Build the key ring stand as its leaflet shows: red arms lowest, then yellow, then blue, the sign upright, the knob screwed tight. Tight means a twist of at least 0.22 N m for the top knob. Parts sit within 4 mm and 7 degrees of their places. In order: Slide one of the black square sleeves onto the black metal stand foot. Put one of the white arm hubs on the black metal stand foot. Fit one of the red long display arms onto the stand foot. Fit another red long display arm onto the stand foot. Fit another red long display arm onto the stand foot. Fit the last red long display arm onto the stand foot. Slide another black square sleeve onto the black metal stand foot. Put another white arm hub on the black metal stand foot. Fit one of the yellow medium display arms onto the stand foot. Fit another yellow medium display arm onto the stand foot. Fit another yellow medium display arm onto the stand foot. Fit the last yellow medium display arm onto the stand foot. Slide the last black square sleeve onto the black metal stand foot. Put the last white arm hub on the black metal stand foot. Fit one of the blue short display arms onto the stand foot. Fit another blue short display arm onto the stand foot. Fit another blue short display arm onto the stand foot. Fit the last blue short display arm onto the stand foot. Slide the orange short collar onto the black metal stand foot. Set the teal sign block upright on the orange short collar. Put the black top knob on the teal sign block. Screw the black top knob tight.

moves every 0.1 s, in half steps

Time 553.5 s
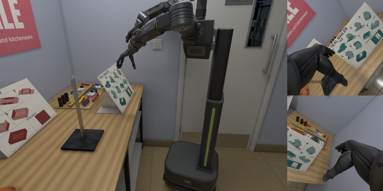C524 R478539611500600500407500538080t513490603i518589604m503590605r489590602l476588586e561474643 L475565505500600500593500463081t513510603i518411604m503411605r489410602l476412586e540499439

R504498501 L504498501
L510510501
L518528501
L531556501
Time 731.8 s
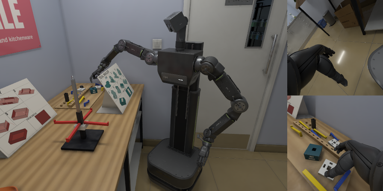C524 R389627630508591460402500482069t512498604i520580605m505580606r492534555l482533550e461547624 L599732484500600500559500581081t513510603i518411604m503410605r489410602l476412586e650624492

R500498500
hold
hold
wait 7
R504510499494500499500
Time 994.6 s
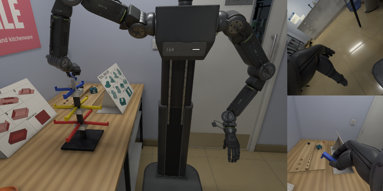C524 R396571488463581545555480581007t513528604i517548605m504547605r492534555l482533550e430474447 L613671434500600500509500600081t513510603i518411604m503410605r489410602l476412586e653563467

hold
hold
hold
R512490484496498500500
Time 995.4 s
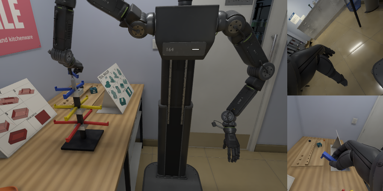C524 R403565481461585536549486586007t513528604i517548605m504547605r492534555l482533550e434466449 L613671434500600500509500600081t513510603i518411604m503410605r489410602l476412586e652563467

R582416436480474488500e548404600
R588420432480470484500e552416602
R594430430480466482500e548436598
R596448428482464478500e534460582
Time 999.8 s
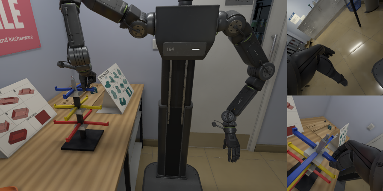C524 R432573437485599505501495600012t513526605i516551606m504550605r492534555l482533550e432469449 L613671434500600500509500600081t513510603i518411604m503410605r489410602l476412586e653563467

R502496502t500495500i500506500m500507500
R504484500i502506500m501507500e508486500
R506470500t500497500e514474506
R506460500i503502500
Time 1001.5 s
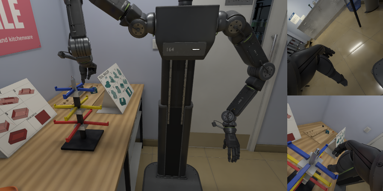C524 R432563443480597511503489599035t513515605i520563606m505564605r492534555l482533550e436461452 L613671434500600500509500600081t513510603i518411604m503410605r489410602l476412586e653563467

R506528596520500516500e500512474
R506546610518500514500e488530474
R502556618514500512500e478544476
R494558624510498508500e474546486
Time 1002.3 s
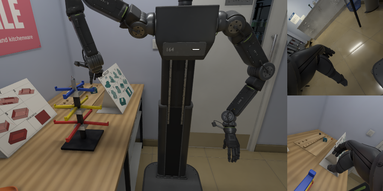C524 R428577480470593522502478598036t513515605i520563606m505564605r492534555l482533550e432470448 L613671434500600500509500600081t513510603i518411604m503410605r489410602l476412586e653563467

R430492624492496496500
R420476618490496494500
R414468612488494492500
R410462604484494490500
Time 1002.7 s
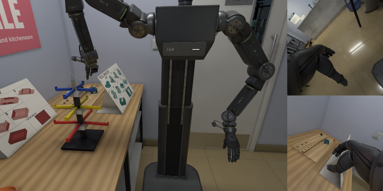C524 R416575499472595516500484599036t513515605i520563606m505564605r492534555l482533550e433467452 L613671434500600500509500600081t513510603i518411604m503410605r489410602l476412586e653563467

R410462596482494488500e504492502
R416466584482494488500e496512482
R424472570484494488500e488532474
R440480554486496488500e486536480
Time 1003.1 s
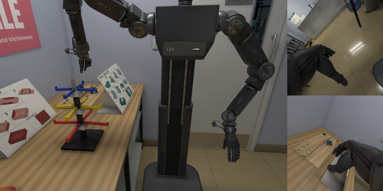C524 R403570513478597505496494600036t513515605i520563606m505564605r492534555l482533550e432467451 L613671434500600500509500600081t513510603i518411604m503410605r489410602l476412586e652563467

R456490540488498490500e486534494
R472494526
R486496514496498498500
hold
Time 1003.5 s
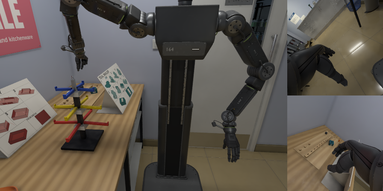C524 R398569518483598500495500600036t513515605i520563606m505564605r492534555l482533550e430472450 L613671434500600500509500600081t513510603i518411604m503410605r489410602l476412586e652563467

hold
hold
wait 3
R502500498
hold
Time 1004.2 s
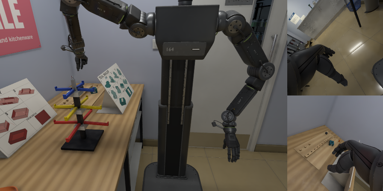C524 R397569518483598499495500600036t513515605i520563606m505564605r492534555l482533550e430472450 L613671434500600500509500600081t513510603i518411604m503410605r489410602l476412586e652563467

hold
hold
hold
B497500499
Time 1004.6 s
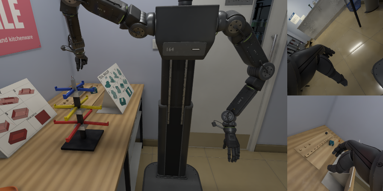C524 R397569518483598499495500600036t513515605i520563606m505564605r492534555l482533550e430472450 L613671434500600500509500600081t513510603i518411604m503410605r489410602l476412586e652563467

B487500496
B473501492
B461501489
B452501486
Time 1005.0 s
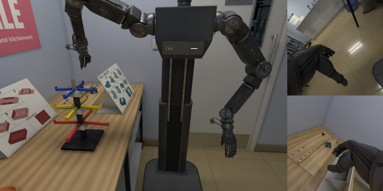C524 R400569534483598500497499600036t513515605i520563606m505564605r492534555l482533550e431472464 L614671445500600501511499599081t513510603i518411604m503410605r489410602l476412586e653563476

R502500512 B446502484
B445502483
B448502484
B455501487
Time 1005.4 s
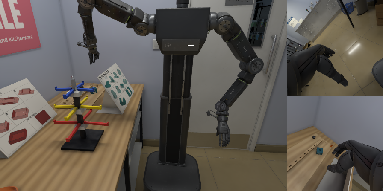C524 R406569567482598500502500600036t513515605i520563606m505564605r492534555l482533550e433472492 L615671466500600500516500599081t513510603i518411604m503410605r489410602l476412586e656563494

B465501490
B477501493
B489500497
B491499497
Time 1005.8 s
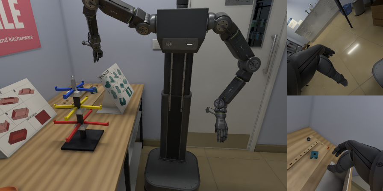C524 R408569578482598501504500600036t513515605i520563606m505564605r492534555l482533550e435472506 L616671474500600500518500598081t513510603i518411604m503410605r489410602l476412586e657563502

B482499495
B468498491
B457497488
B449497485
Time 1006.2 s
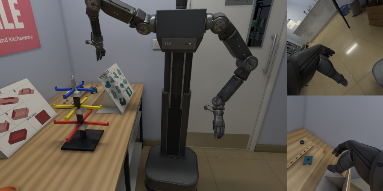C524 R412569596483598502507499600036t513515605i520563606m505564605r492534555l482533550e435472523 L616671486500600500521500598081t513510603i518411604m503410605r489410602l476412586e658563513

B445497484
B445497485
B450497486
B458497488
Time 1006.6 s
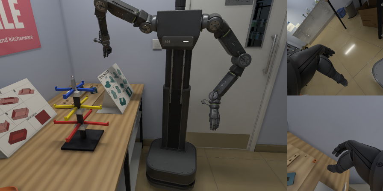C524 R418569627483598502512500599036t513515605i520563606m505564605r492534555l482533550e439472551 L617671507500600500525500597081t513510603i518411604m503410605r489410602l476412586e661563531

B468498491
B481499495
hold
hold
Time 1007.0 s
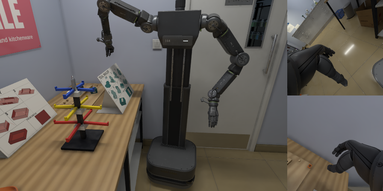C524 R421569636483598502513500599036t513515605i520563606m505564605r492534555l482533550e440472562 L618671513500600500527500596081t513510603i518411604m503410605r489410602l476412586e662563538

hold
hold
hold
hold
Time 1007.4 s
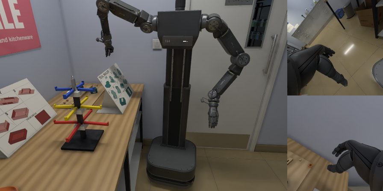C524 R420569634483598503513500599036t513515605i520563606m505564605r492534555l482533550e440472562 L617671513500600500527500596081t513510603i518411604m503410605r489410602l476412586e662563538

hold
hold
hold
E505501
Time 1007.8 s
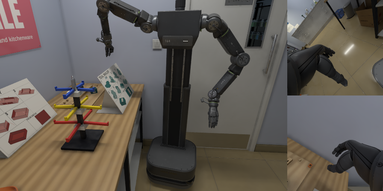C524 R420569634483598503513500599036t513515605i520563606m505564605r492534555l482533550e440472562 L618671513500600500527500596081t513510603i518411604m503410605r489410602l476412586e662563538

E526503
E557506
E583509
E592510
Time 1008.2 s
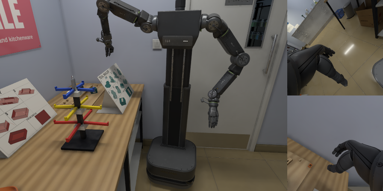C524 R420569635483598503513500599036t513515605i520563606m505564605r492534555l482533550e440472562 L618671513500600500527500596081t513510603i518411604m503410605r489410602l476412586e662563538

E578509
hold
hold
hold
